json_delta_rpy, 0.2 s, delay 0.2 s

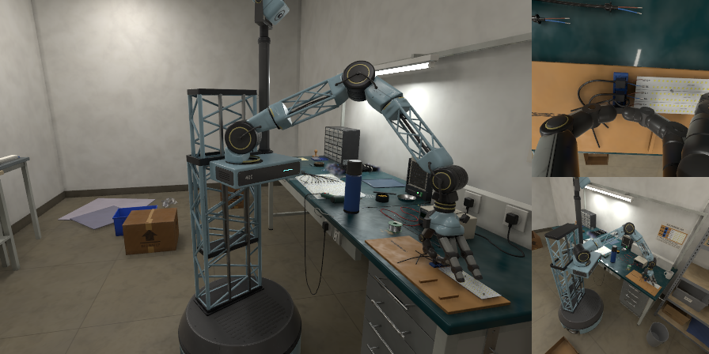R 756 290 34, 0 0 -100, 89 -45 0, 7, tips 0 -18 157, 30 126 156, 0 13 159, -30 125 156. Base. Camera 1114 -715 548, -76 60 -25, 62 78 0

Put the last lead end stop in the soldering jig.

{"arm": {"grip": 0.00, "index": {"index_x": 0.0, "index_y": 1.6, "index_z": -2.0}, "ring": {"ring_x": 0.0, "ring_y": 0.2, "ring_z": 0.9}}}
